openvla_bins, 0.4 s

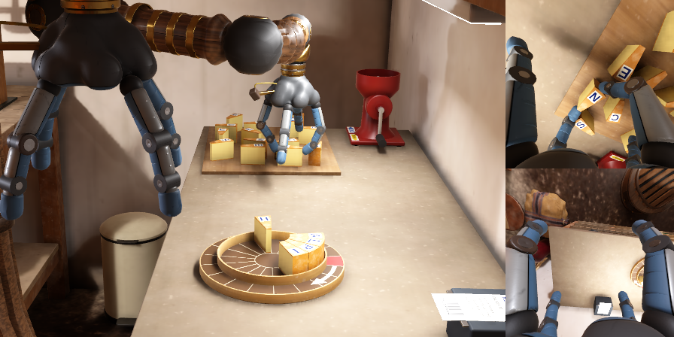R -168 9 805, -1 95 31, 64 -23 73, 195, tips 0 -110 179, 109 0 179, 0 109 179, -109 0 179. L 93 -54 1807, -2 95 31, -98 -8 19, 56, tips 0 37 179, 136 0 166, 0 -38 178, -140 0 162. Base. Camera 573, 1 -95 -31

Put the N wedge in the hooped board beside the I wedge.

128 128 128 128 128 128 255 128 128 128 128 128 128 128 128 128 128 128 128 128 86 111 128 126 127 53 128 128 128 124 128 132 128 128 128 136 128 133 128 128 128
